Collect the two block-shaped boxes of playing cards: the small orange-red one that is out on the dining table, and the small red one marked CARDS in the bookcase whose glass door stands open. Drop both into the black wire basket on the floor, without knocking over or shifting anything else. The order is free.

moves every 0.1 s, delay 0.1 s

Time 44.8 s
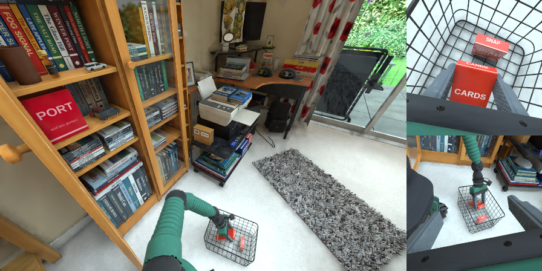C538 R584669264449550570556458571110e588564202 L547781354548588492484500401062e472657341 E552537

L500506500e501510495
L500500501e501501499
Le501500500
hold
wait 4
L500498501
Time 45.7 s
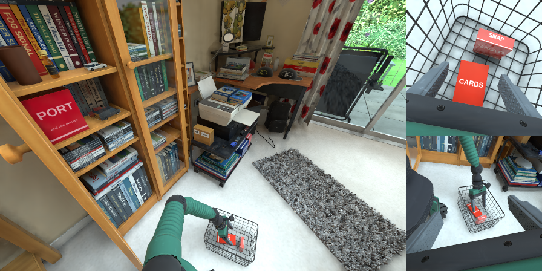C538 R584669264449550570556458571110e588564202 L547784355548588493484500401085e472662338 E552537

hold
hold
L500497500
L500489500
L500478500
L500463500
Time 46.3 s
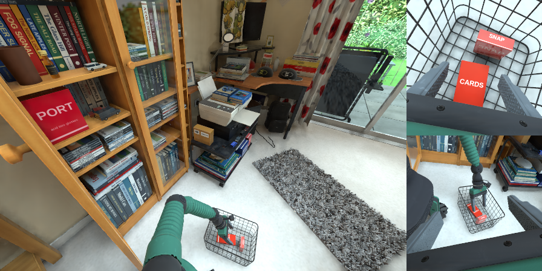C538 R584669264449550570556458571110e588564202 L547782355548588493484500401085e471661339 E552537

L500453500
L499446500499500500500
L499443499499500500507
L498442499
L498442500499501500515
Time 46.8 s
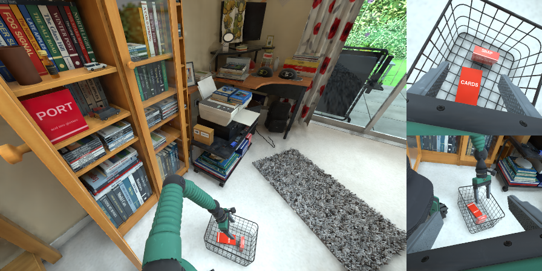C538 R584669264449550570556458571110e588564202 L547759355548588493485501401088e471635347 E552537

L495444501e483457498
L493448501499500500507e480463495
L493459500
L495471500
L499484500
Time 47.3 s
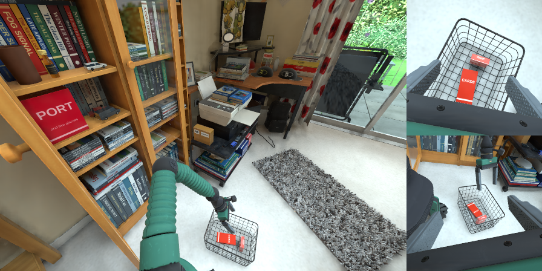C538 R584669264449550570556458571110e588564202 L544732356547588493485500401110e465611346 E552537

hold
hold
L500498500
hold
hold
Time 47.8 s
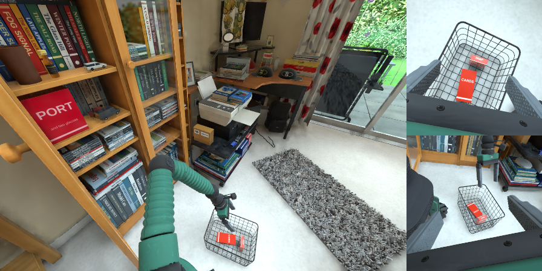C538 R584669264449550570556458571110e588564202 L544729356547588492485500401110e463609345 E552537

hold
hold
hold
hold
hold
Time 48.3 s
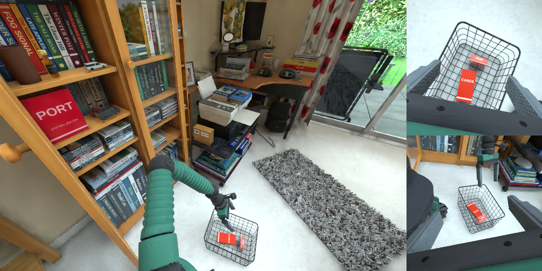C538 R584669264449550570556458571110e588564202 L543729356548588492485500401110e463609345 E552537

hold
